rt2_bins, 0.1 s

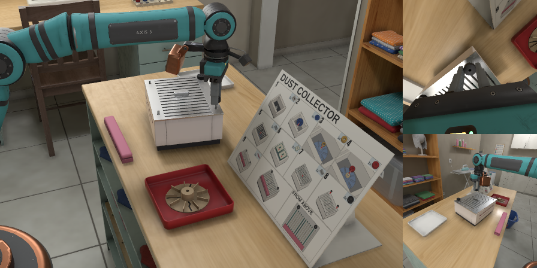R 722 -444 151, 0 0 -100, -86 -52 0, 26. Camera -144 -1240 775, 60 59 -54, 70 -71 1

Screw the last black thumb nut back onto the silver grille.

0 128 128 127 128 128 128 255
